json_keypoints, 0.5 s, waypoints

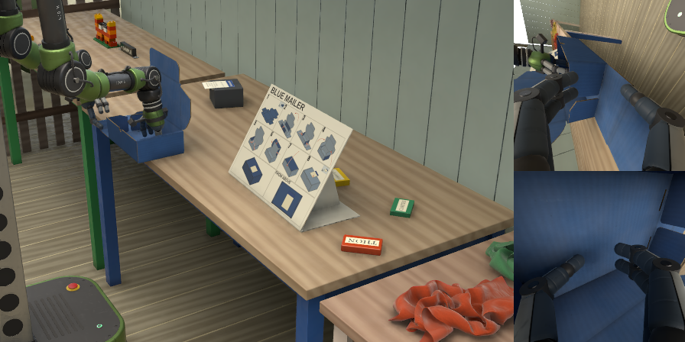R 424 -19 33, 12 51 -85, -9 86 50, 39, tips 0 -28 145, 12 27 147, -12 28 147. L 336 206 49, 8 -91 -41, -9 40 -91, 55, tips 0 37 146, 12 -35 146, -12 -35 147. Base. Camera -486 -2206 995, 47 78 -42, 86 -51 0
{"right": {"points": [409.6, -80.0, 135.0, 426.1, -43.7, 18.1, 421.0, 6.6, 47.6], "thumb": [0.0, -28.1, 145.2], "index": [11.5, 27.5, 146.9], "middle": [-11.5, 27.8, 146.7]}, "left": {"points": [326.7, 315.0, 98.5, 332.4, 221.0, 15.2, 339.1, 190.8, 83.4], "thumb": [0.0, 36.9, 145.7], "index": [11.5, -34.8, 146.4], "middle": [-11.5, -35.3, 146.6]}, "base": [0.0, 0.0, 0.000]}

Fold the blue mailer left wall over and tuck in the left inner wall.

{"right": {"points": [408.9, -81.6, 125.0, 426.0, -55.7, 1.5, 418.5, 16.9, 44.9], "thumb": [0.0, -54.1, 147.2], "index": [11.5, 27.6, 146.8], "middle": [-11.5, 27.9, 146.7]}, "left": {"points": [289.2, 376.6, 52.1, 299.2, 277.9, -25.1, 302.6, 251.7, 45.2], "thumb": [0.0, 36.8, 145.3], "index": [11.5, -35.2, 146.4], "middle": [-11.5, -35.8, 146.6]}}
